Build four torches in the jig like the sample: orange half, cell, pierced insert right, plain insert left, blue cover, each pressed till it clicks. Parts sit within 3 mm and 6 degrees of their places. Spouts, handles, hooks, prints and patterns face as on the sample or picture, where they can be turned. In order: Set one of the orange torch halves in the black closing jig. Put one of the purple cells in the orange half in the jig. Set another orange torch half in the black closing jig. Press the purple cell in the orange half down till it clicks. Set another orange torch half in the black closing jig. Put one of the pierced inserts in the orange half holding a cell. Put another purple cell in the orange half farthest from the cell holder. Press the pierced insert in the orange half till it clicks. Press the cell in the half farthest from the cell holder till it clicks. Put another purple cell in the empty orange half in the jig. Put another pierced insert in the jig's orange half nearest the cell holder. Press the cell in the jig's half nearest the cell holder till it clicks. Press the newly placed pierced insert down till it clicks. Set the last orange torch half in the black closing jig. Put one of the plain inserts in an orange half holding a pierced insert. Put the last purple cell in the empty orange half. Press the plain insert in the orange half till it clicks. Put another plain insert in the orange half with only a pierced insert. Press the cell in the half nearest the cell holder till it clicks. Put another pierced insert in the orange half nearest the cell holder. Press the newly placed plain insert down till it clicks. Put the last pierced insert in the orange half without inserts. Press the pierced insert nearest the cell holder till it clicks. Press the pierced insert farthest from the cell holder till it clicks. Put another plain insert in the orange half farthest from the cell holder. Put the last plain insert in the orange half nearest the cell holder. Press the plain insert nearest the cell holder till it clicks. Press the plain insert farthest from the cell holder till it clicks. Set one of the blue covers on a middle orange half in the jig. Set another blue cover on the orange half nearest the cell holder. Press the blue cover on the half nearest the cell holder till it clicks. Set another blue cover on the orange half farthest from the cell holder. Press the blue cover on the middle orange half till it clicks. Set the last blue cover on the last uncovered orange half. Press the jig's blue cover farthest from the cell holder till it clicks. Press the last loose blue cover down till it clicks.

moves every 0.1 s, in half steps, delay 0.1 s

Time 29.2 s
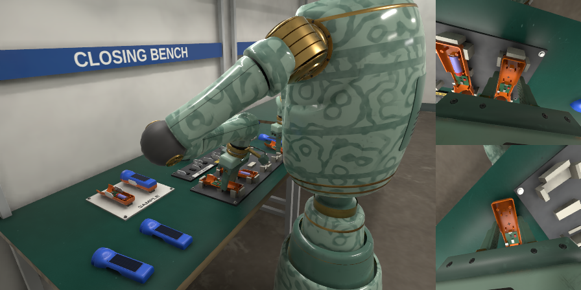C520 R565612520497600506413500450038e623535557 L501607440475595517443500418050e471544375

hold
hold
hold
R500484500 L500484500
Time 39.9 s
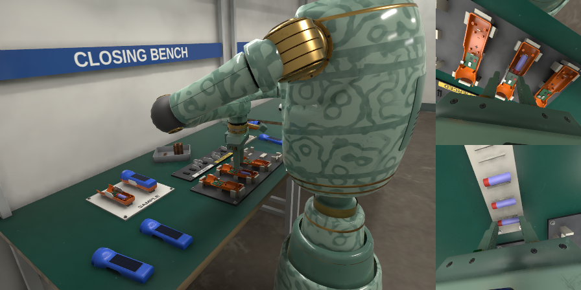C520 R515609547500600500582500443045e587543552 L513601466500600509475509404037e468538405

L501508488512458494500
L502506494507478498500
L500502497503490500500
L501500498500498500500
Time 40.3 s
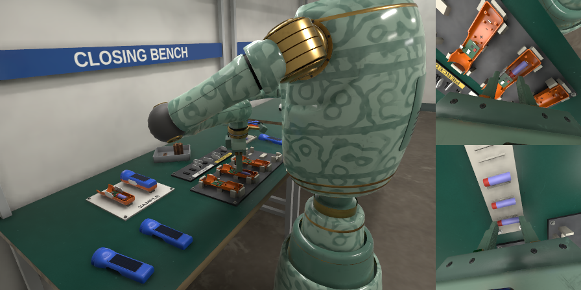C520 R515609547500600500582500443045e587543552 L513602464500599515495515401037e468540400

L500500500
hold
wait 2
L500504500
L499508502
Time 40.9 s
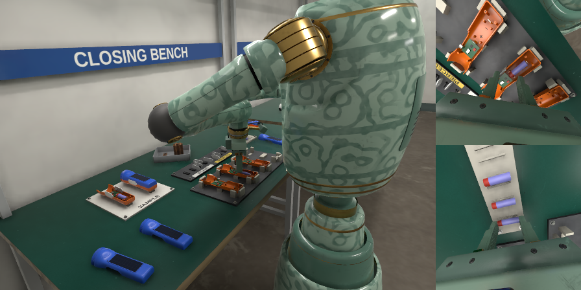C520 R515609547500600500582500443045e587543552 L513603464500599515495515401037e468540400

L499510502499502502500
L500510500
L498516499496500502500
L498522499
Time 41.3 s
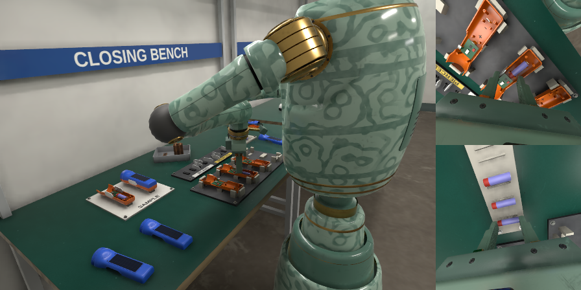C520 R515609547500600501582501443045e586543552 L513603465499599515494514401038e469541400

L498528499496500502500
R500502500 L498532499496500502500
L498522499
L500512497498500496500
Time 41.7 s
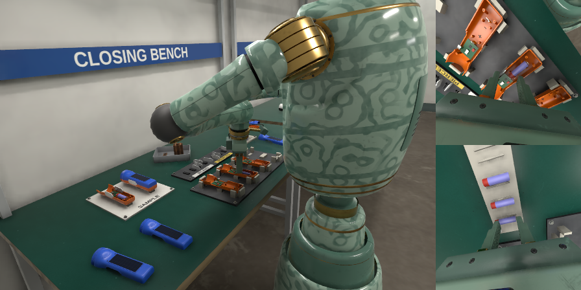C520 R515608547499600501582501443034e587543552 L513603465498599514494514401038e469541401

R498506503500500500503 L500510497
R500506503
hold
R499500502 L499500502500500500500
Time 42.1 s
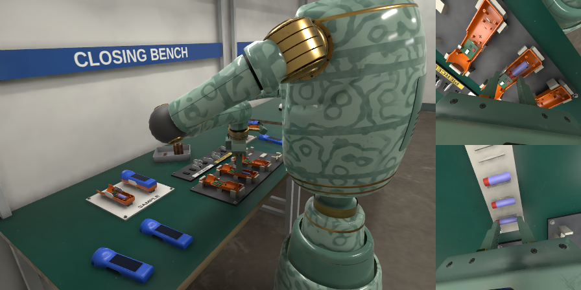C520 R515608547499600501582501443037e587543552 L513603465499599515494515401038e469541400

hold
hold
hold
hold
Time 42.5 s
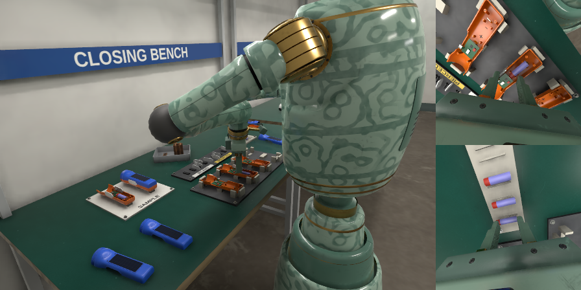C520 R515608547499600500582501443037e587543552 L512603465500599515494515401037e469541400

hold
R500490500500506500523 L500498500
R501482498500510500500 L499492502
R502480501500510500500 L495486503
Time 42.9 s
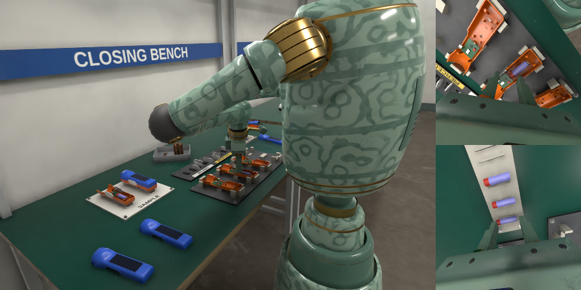C520 R515607547499600500580501440060e587542553 L512603465500599515494515401037e468540400

R502488501500510500500 L492484504
R502494501 L491488505
R501498498 L493492505
hold
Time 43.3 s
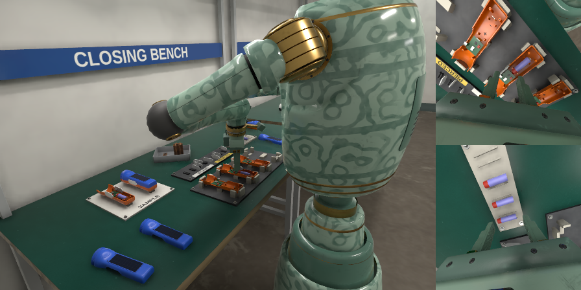C520 R515605547499600500577501437060e587541553 L511600466500599515494515401037e468538401

L499498502
hold
hold
L501500498
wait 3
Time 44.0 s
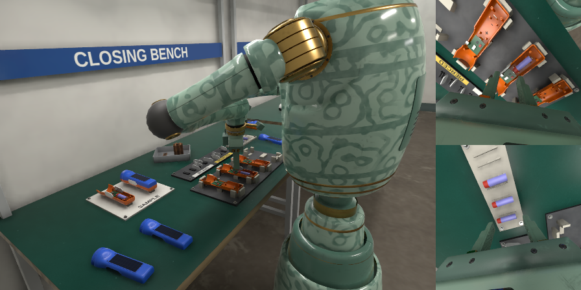C520 R515605547499600500578501437060e587541553 L510600466500599515494515401037e467538401

R498506503498490499500
R495514506498484499500
R496518505498488499500
R499518502500494500500
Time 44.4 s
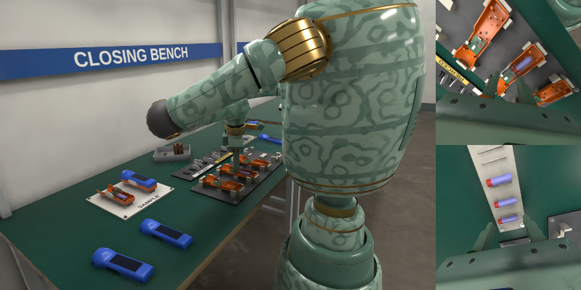C520 R514607548500600499582499443060e586542552 L510600466500599515494515401037e467538401

R501512498
R501506498
R500502500
hold
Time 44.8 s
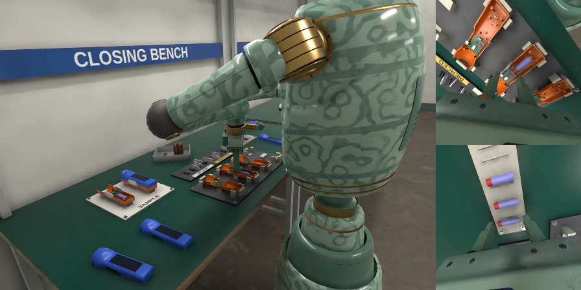C520 R514609548500600500583500444060e586543552 L510600466500599515494515401037e467538401

hold
R501498498500500500476
hold
R500500500
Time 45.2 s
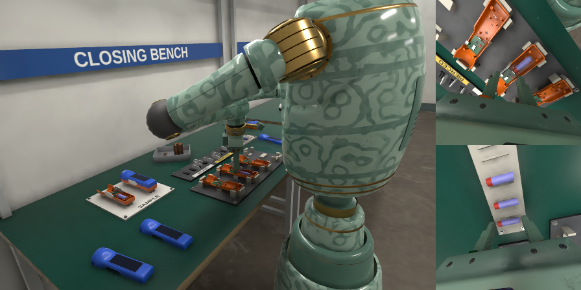C520 R514609548500600500583499444045e586543552 L510600466500599515494515401037e467538401

hold
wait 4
R500484500 L495490491500502500500
R500466497 L486482479497506500500
R500448484 L475478460496510502500
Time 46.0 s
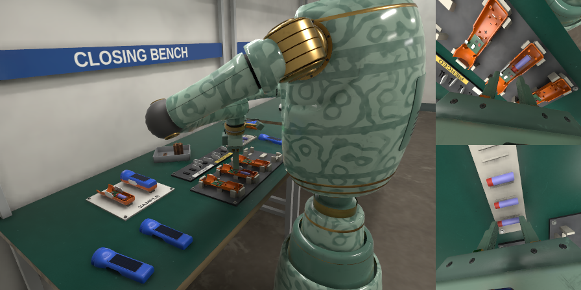C520 R514606548500600500583500444045e586542553 L509598464500599514492514401037e466537399

R498442463 L467482448496512502500
R495450435 L463488440496514502500
R492468413 L461492439496516502500
R491486399 L461494439496516502500
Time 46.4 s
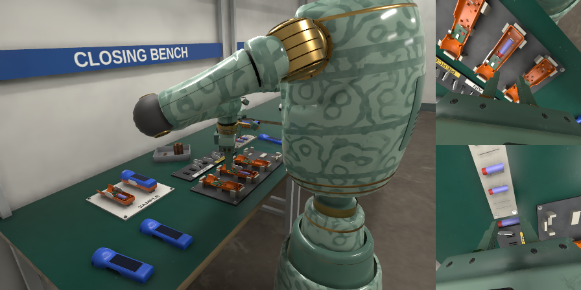C520 R513597536500600500583500444045e583539554 L502595453500599512482512402037e464532386

R490496396 L460492441496514502500
R490500396 L462492442494514501500
R491500394 L462492442494514501500
R491498394500502500500 L461494439496514502500
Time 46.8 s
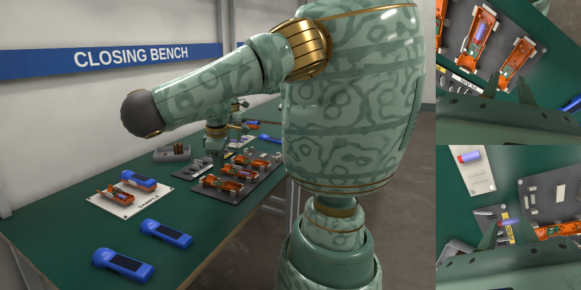C520 R511596515500600500583500444045e574540549 L493594441500600509472508404037e464527371

R490498396 L461494439496514502500
R490498396 L463494440494514501500
R490500396498500499500e445514450 L462492442494514501500
R491500394e446514445 L462494442494514501500
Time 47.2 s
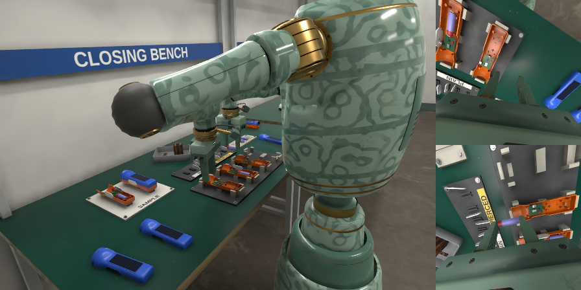C520 R508596493500600500582500443045e563542540 L485593429500600506462505408037e467522357

R491500394e446510442 L461494439497514500500
R490498396e446506440 L461494439497514500500
R492498397e448506434 L461492439494514501500
R492498397e452504429 L462492442494514501500
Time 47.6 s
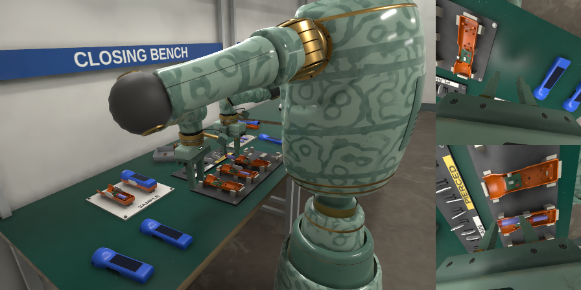C520 R506596471501600500582500443045e551544528 L477591416500600503453503412037e472517345

R492500397e455502424 L462494442494514501500
R491500394e459502419 L460498441497514500500
R492502397e466504417 L463504443497512500500
R493508408 L475512460497508500500
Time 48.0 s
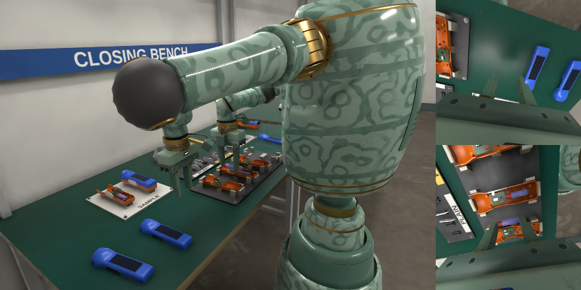C520 R504597450501600500582500443045e543544511 L469591404500600501444501417037e478512336

R494516427 L488516480497504500500
R496520453 L497512495
R499520479
R499514494
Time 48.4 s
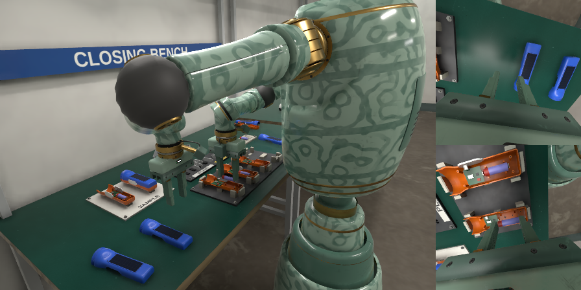C520 R503600439500600500582500443045e541546501 L467594401500600500443500418037e479512335

hold
R502500501
R502498501
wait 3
R500508503502500501500
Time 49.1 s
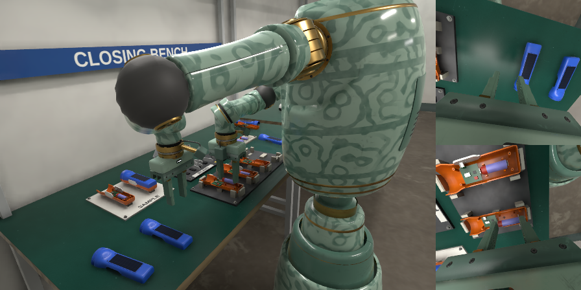C520 R503601439500600500582500443045e541547501 L467593401500600499443500418037e479512335

R502518504
R503520502502502501500
R502514501
R500508500
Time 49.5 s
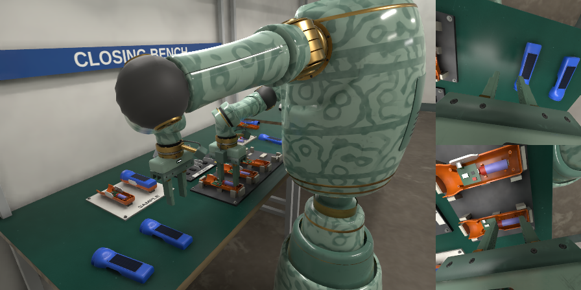C520 R503604439499600501582501442045e542548500 L467593401500600499443500418037e479512335

R500506500500500500510
R500504500500500500505
hold
hold
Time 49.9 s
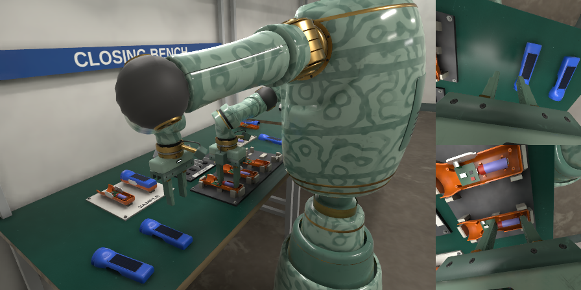C520 R503605439499600501582501442050e542548500 L467593401500600499443500418037e479512335

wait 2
R502488501500498500500
R504476498499496502500
R518480486
R533492478
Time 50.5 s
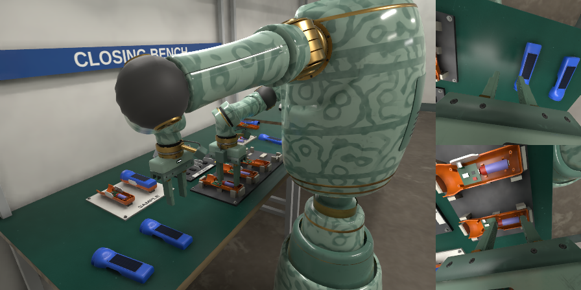C520 R504602439499600500582501443050e542547501 L467593401500600499443500418037e479512335

R533504478
R522510484
R512520491
R505526497
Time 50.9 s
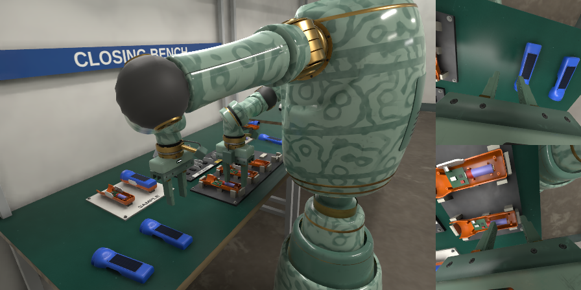C520 R509604435499600500583501444050e542549500 L467593401500600499443500418037e479512335

R503528500
R502528501
R503520502
R503510502
